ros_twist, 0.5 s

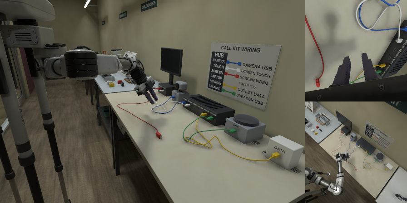R 717 -31 108, 51 -8 -86, 70 61 36, 25. Base. Camera 488 -894 425, 23 91 -34, 97 -24 2

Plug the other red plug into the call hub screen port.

twist: {linear: {x: -0.063, y: -0.232, z: -0.024}, angular: {x: 0.09, y: -0.15, z: -0.52}}
gripper: {position: 0.022}
cmd_vel: {linear: {x: 0.000, y: 0.000}, angular: {z: 0.000}}
